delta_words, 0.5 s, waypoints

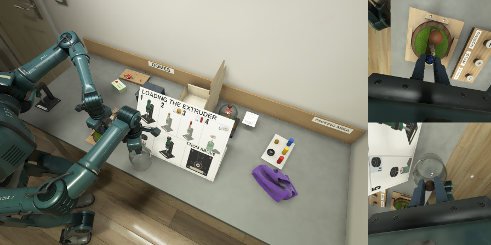R -182 783 452, -2 100 1, 14 1 -99, 20. L -372 864 601, -8 100 3, 45 0 90, 19. Base. Camera 939, 0 80 60, 100 0 0

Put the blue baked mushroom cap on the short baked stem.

R up 1 tipnear 1 tipright 1 close 20 L right 1 down 1 away 1 open 15 B500500500
